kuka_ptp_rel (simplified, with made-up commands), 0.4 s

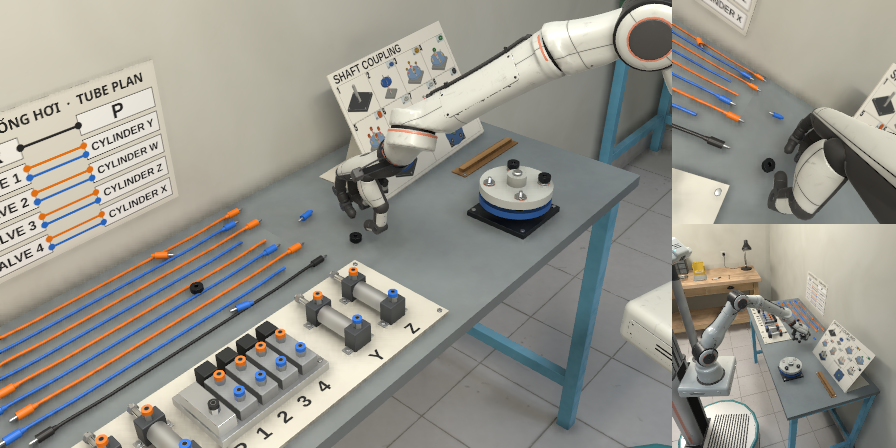R joints -37 38 89 -52 32 59, 667 399 34, 0 0 -100, 100 9 0, 21, tips 24 37 155, 24 96 156, 9 62 106, -14 57 94, -30 56 84. Torso joints 516. Base. Camera -411 1035 880, 73 -39 -56, -50 -87 -4

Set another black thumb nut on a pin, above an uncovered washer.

PTP_REL {A1 -0.51, A2 0.87, A3 -0.48, A4 -0.77, A5 0.04, A6 1.19}
GRIP(20.7)
